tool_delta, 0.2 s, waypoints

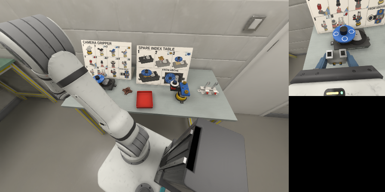R -423 543 509, 2 66 75, 99 7 -9, 56. Base. Head -62 52. Camera 632, 0 79 62, 100 0 0

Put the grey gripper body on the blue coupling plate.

R545479472508505508490 B500500500
